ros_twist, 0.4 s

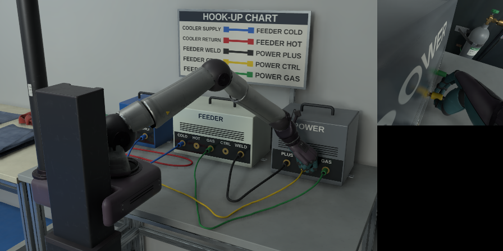R 691 -373 883, 41 17 -90, -4 -98 -21, 12, tips 14 32 124, 24 58 125, 7 60 125, -10 43 56, -22 42 51. Base. Camera -824 -766 1547, 82 49 -31, 51 -86 -2

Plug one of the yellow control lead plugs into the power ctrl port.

twist: {linear: {x: -0.013, y: 0.002, z: -0.012}, angular: {x: -0.32, y: -0.38, z: 0.01}}
gripper: {position: 0.015}
thumb: {thumb_x: -0.013, thumb_y: -0.068, thumb_z: 0.025}
index: {index_x: 0.007, index_y: 0.035, index_z: 0.010}
middle: {middle_x: 0.002, middle_y: 0.036, middle_z: 0.015}
ring: {ring_x: 0.000, ring_y: 0.000, ring_z: 0.000}
little: {little_x: 0.000, little_y: 0.000, little_z: 0.000}
cmd_vel: {linear: {x: 0.000, y: 0.000}, angular: {z: 0.000}}
